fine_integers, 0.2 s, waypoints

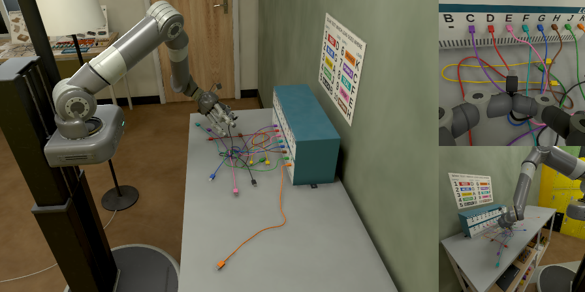R 576 321 133, 76 -29 -58, -27 -96 12, 0, tips 0 -11 159, 30 93 177, 0 8 162, -30 93 177. Base. Camera 510 -1015 893, 0 83 -55, 100 -4 -5
57637,32133,13289,25940,-2730,12927,0,0,-1139,15879,3034,9341,17652,0,825,16183,-3034,9334,17699,0,0,0

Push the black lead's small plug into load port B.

61115,36044,12946,26112,-2654,12895,0,0,211,15029,3034,9364,17636,0,-1375,14683,-3034,9414,17606,2,4,-1
